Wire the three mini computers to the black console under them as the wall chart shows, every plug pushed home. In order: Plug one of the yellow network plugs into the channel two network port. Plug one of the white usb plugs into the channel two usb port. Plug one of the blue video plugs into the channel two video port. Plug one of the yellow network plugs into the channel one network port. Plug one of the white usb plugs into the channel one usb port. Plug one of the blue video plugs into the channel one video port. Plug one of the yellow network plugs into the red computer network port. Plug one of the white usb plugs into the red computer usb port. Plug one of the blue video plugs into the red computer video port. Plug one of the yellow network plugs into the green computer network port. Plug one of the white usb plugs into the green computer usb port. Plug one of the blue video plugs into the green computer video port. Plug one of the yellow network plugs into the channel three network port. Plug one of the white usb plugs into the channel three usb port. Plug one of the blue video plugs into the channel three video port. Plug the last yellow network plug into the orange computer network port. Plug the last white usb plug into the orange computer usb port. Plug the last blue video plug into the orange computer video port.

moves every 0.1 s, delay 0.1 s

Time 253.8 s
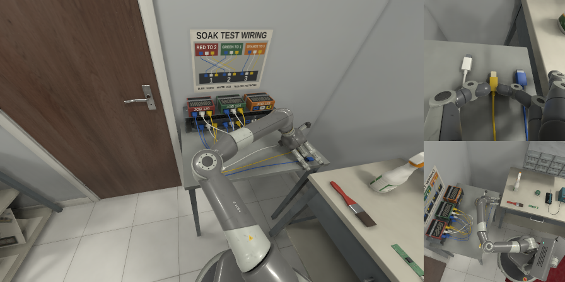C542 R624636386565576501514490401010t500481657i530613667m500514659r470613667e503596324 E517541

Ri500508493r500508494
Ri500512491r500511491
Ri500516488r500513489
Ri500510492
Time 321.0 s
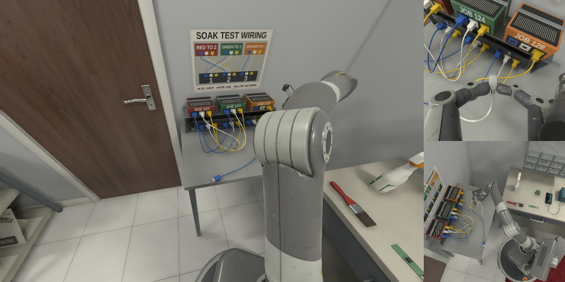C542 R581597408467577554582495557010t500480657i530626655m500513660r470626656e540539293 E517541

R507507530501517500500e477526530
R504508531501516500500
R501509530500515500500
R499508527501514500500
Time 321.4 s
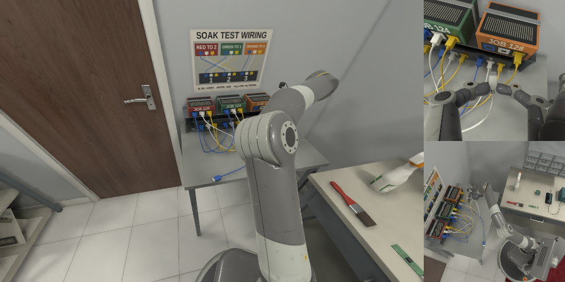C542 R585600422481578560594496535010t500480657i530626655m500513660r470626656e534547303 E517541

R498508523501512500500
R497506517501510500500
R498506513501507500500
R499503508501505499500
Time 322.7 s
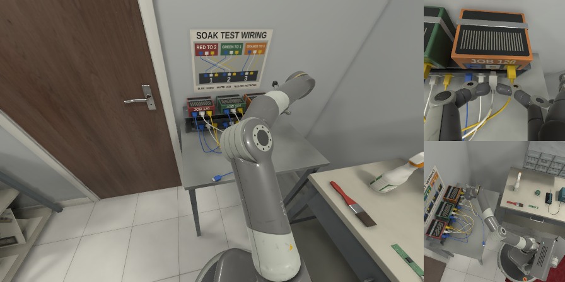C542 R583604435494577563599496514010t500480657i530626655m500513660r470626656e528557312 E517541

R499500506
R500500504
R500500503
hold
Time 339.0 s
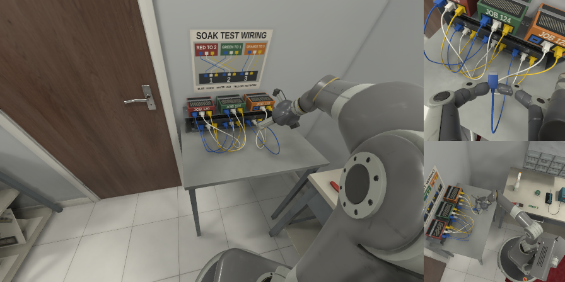C542 R566596393470578555585496553014t500478658i530626656m500515660r470623659e550526260 E517541

R514504534501517500500
R513506534501516500500
R509507535501515500500
R506508536500515501500
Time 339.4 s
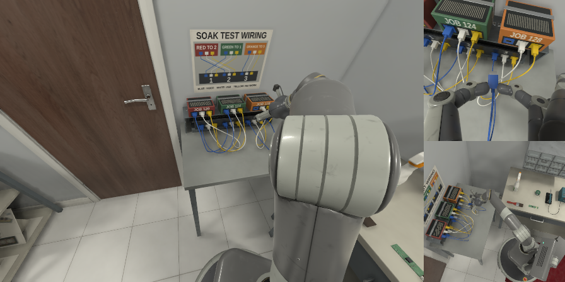C542 R573598409484578561595496530014t500478658i530626656m500515660r470623659e539531276 E517541

R503509534501512500500
R501509532501508500500
R500508527501504500500e483529540
R499509523
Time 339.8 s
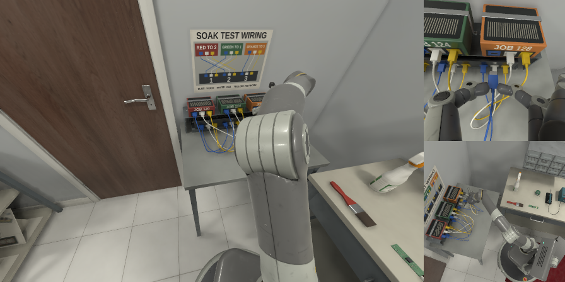C542 R574601424493578562599497515014t500478658i530626656m500515660r470623659e531539291 E517541

R498506517
R499504511
R499502506
R500501503
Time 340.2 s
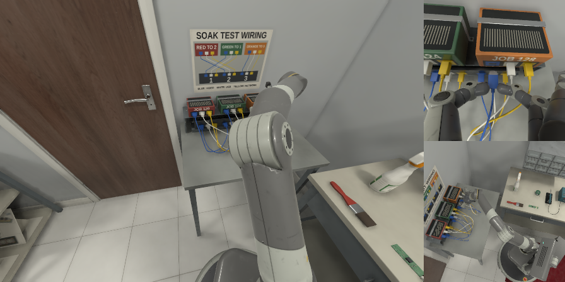C542 R574604432493578562599497515014t500478658i530626656m500515660r470623659e530545299 E517541

hold
hold
R501500498
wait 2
R500500500
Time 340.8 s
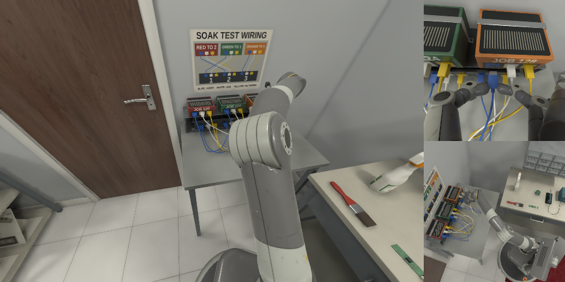C542 R573604433493578563599496515014t500478658i530626656m500515660r470623659e530546300 E517541

R500500502
R499500504500501500500
R498500505
R498500505501500500500
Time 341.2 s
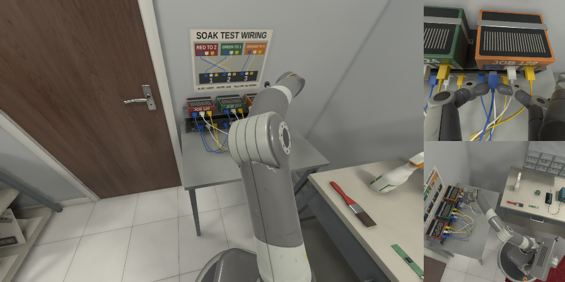C542 R573604434494578563599496514014t500478658i530626656m500515660r470623659e530546301 E517541

R500500504
R501500502
R501500501
hold
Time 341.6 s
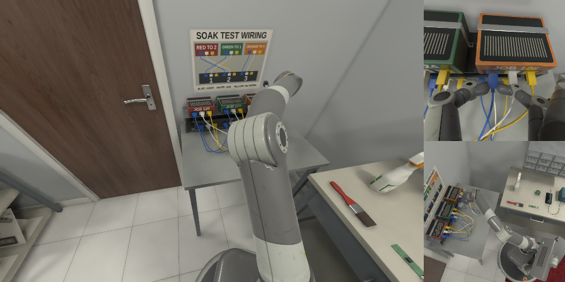C542 R572604436494577563599496514014t500478658i530626656m500515660r470623659e530548303 E517541

hold
R500500501
R500500503
R500501505
R499502506
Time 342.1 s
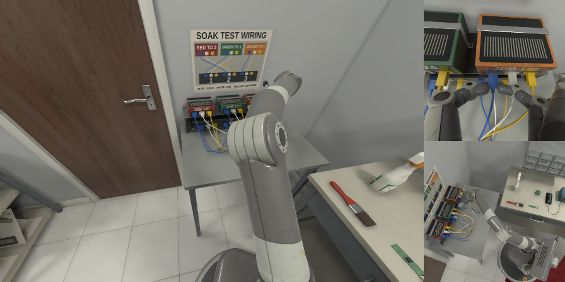C542 R572604437494577563599496514014t500478658i530626656m500515660r470623659e530548304 E517541

R499502507
R499502507
hold
hold
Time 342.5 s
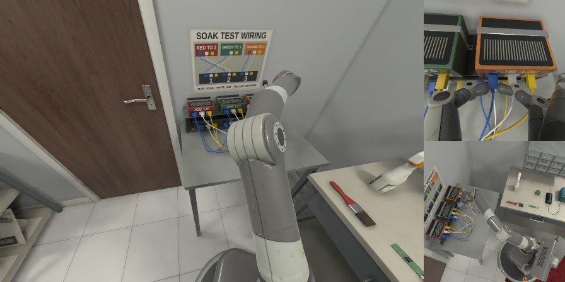C542 R572604439494577563599496514014t500478658i530626656m500515660r470623659e530549305 E517541

hold
Rt500513493m500479488
R500502502t500503499m500494498
R500502501t500499500m500501500
R500501500t500497500m500502500
R501501499t500496500m500503500
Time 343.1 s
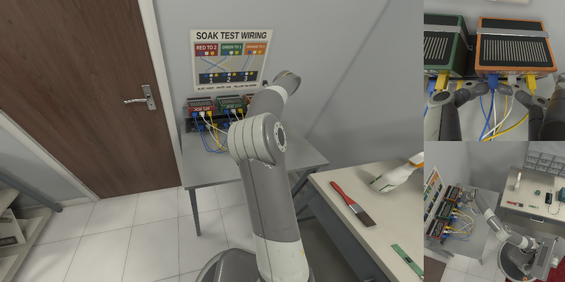C542 R572604439494577563599496514015t500477658i530626656m500516660r470623659e530549305 E517541

R501500498t500495500m500507500
Ri500499501m500508500r500501499
Rt500501500m500508501
Rt500502500m500506501r500502498
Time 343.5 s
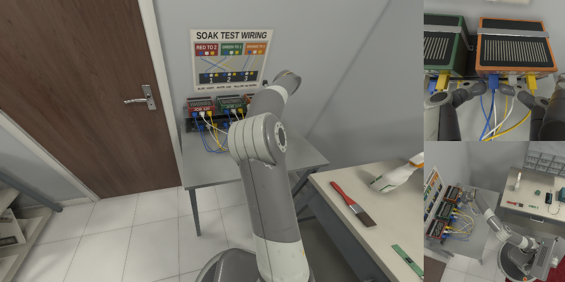C542 R572603438494577563599496514025t500473658i530626656m500521659r470623659e530549304 E517541

hold
hold
Rr500503497e488518516
Rm500503502e483523520
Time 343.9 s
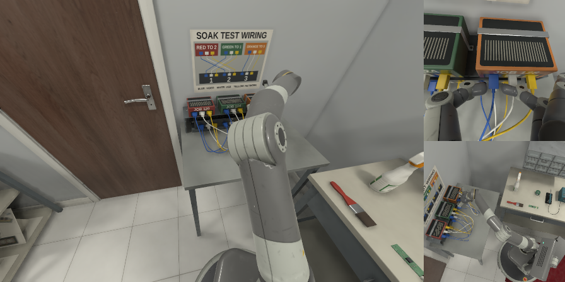C542 R572603438494577563599496514026t500475658i530625657m500524659r470622659e530549304 E517541

Rm500502502e483524520
Re484525519
R501502499e485526519
R501501499e488523517
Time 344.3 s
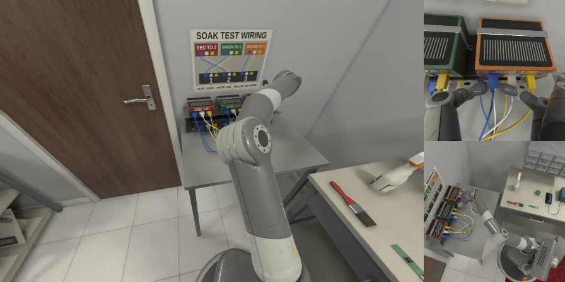C542 R572603438494577563599496514026t500475658i530625657m500524660r470622659e525554308 E517541

R501498498m500501501e493517514
R501494496m500501501
R502488492
R501483485m500499500
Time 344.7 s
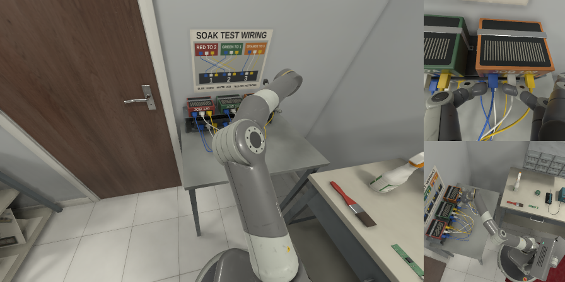C542 R572602437494577563599496514027t500475658i530625657m500525661r470622659e523556309 E517541

R499479477m500498499
R496477471500499500500
R493477465
R490479462500499500500e481491476
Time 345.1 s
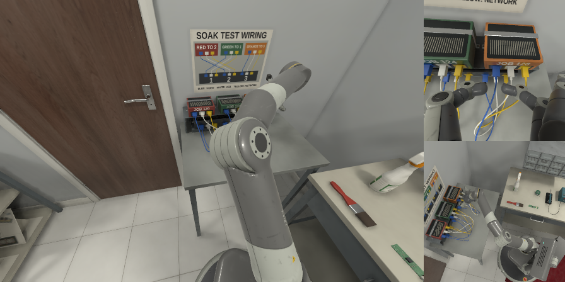C542 R571593427493577563599496515026t500475658i530625657m500523660r470622659e521549301 E517541

R486480461e480493475
R485481461500499499500e481494473
R484481460e481495472
R483481460500499500500e480497474
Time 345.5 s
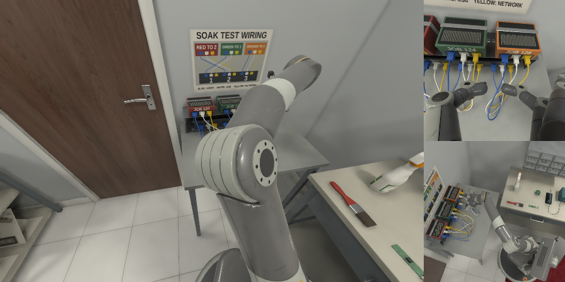C542 R565584410493576564599495516025t500475658i530625657m500523660r470622659e516541284 E517541

R483482460e479501475
R483482460500498500500e475507480
R483482460e473510483
R484482460
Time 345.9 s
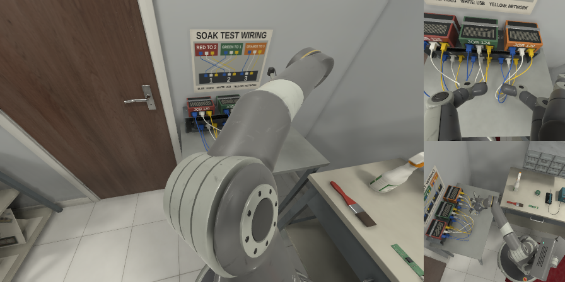C542 R557577393492575565598495517025t500475658i530625657m500523660r470622659e509538267 E517541

R486482460499499499500e474513486
R489483462e469519497
R491485466499498500500e469522506
R494487471e475521511
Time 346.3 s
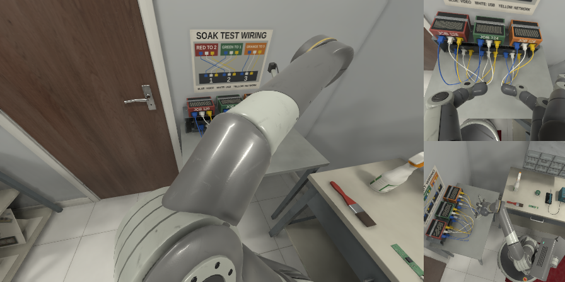C542 R551569377492575565598494518025t500475658i530625657m500523660r470622659e498542256 E517541

R498489477e481517513
R500493484e486514514
R501496490e490512515
R501497494e492510514
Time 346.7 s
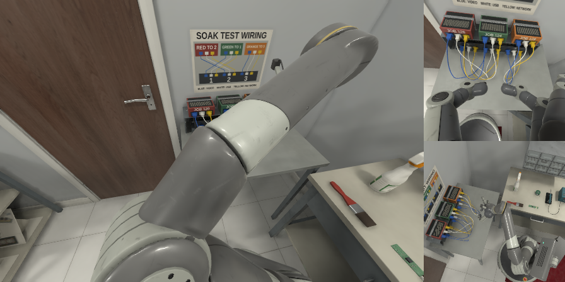C542 R550565369492575565598495519025t500475658i530625657m500523660r470622659e491548257 E517541

hold
hold
hold
R501500498501500500500t500496500m500504500
Rt500488501m500512501
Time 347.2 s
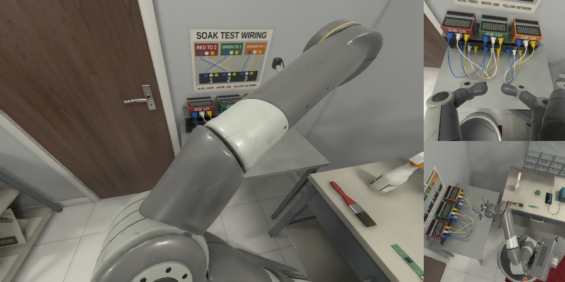C542 R550564368491576565598495519025t500475658i530625657m500523660r470622659e490549258 E517541

Rt500486507m500518512
Rt500486511m500515512
hold
hold
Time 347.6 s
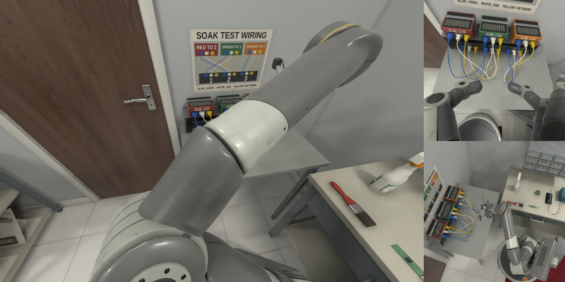C542 R550565368491575565598495519055t500462664i530625657m500540670r470622659e490549258 E517541

Rt500498502
Rt500498501
Rt500500499
Rt500501499
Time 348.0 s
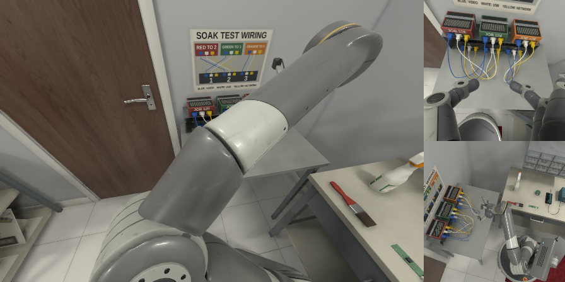C542 R550565368491575565598495519063t500456670i530625657m500543672r470622659e490549258 E517541

Rt500501499
Rt500499500
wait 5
R501499497
hold
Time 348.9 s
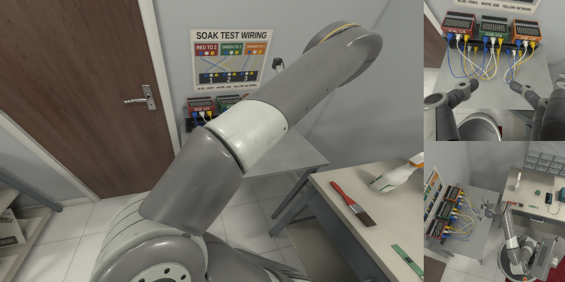C542 R550565368491575565598495519064t500455670i530625657m500543672r470622659e490549258 E517541

hold
hold
hold
hold
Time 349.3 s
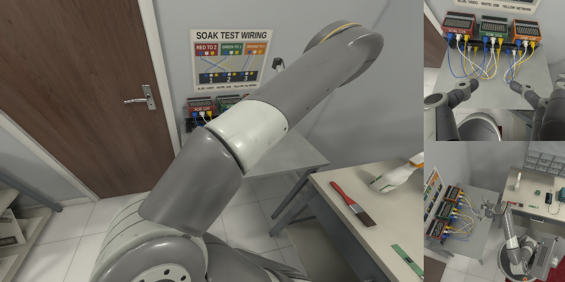C542 R550564368491575565598495519064t500455670i530625657m500543672r470622659e490549258 E517541

hold
hold
hold
hold
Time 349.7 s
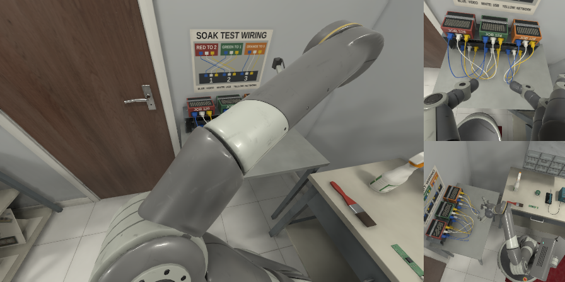C542 R550564368491575565598495519064t500455670i530625657m500543672r470622659e490549258 E517541

done
